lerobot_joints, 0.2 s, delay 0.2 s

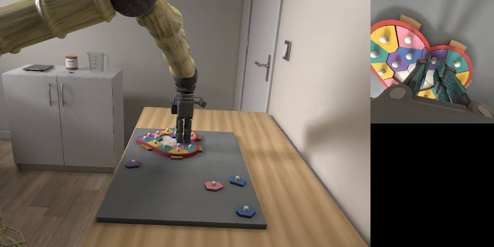R joints 118 34 39 96 -66 -56 -111, 793 -237 853, 0 0 -100, -43 -90 0, 18. Torso joints 615. Base. Camera 163 -1203 1310, 52 79 -33, 84 -54 4
{"j1.pos": 117.7, "j2.pos": 33.9, "j3.pos": 38.6, "j4.pos": 95.5, "j5.pos": -66.1, "j6.pos": -55.5, "j7.pos": -110.8, "grip.pos": 16, "t1.pos": 614.9, "forward.pos": 0.0, "left.pos": 0.0, "turn_left.pos": 0.0}

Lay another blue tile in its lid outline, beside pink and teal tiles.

{"j1.pos": 119.5, "j2.pos": 36.4, "j3.pos": 39.0, "j4.pos": 95.8, "j5.pos": -65.9, "j6.pos": -57.8, "j7.pos": -112.8, "grip.pos": 29, "t1.pos": 614.9, "forward.pos": 0.2, "left.pos": 0.1, "turn_left.pos": 0.0}
